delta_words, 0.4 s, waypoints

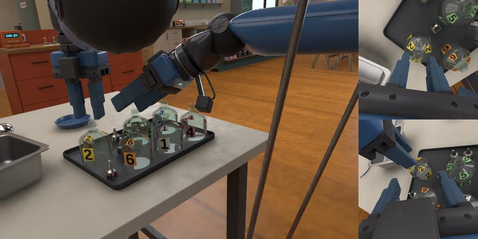R -104 151 524, -83 55 13, 34 32 88, 72. L -192 166 528, 0 100 0, 97 0 -23, 32. Base. Camera 282, -2 34 94, 100 5 0

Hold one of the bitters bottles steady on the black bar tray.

R left 44 down 22 away 1 tipaway 18 ccw 17 L right 0 tipaway 0 B500500500
